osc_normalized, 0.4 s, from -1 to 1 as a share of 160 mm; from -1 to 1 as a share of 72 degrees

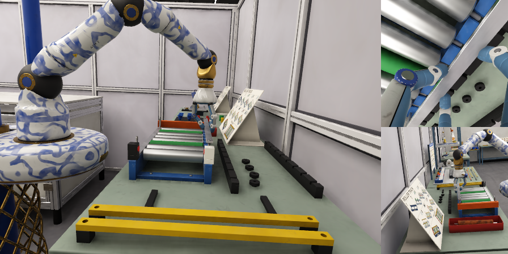R 555 205 121, 1 -1 -100, 100 0 1, 57, tips 0 -3 144, 46 28 147, -46 28 147. Base. Camera 533 -672 286, -3 98 -19, 100 4 4

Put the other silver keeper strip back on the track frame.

[0.001, 0.002, -0.053, 0.000, 0.000, 0.000, 0.40, 0.000, 0.000, 0.000, 0.000, 0.000, 0.000, 0.000, 0.000, 0.000, 0.000, 0.000, 0.000]
